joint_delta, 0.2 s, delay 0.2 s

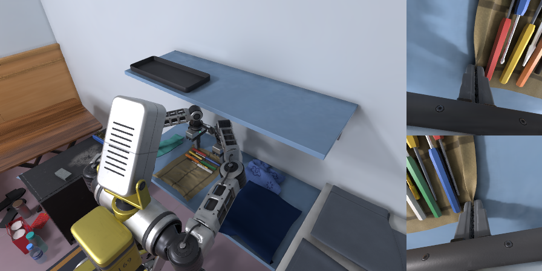R joints 97 -5 -100 42 -78 88 -43, 555 20 19, 0 0 -100, 100 -1 0, 3. L joints 90 29 -84 67 88 -95 -53, 560 193 19, 0 0 -100, -100 1 0, 2. Torso joints 188. Base. Camera -152 -477 873, 59 51 -63, 64 -76 -3

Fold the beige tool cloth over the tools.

R515519506539503502516497 L511508505521503484513498 B500500500
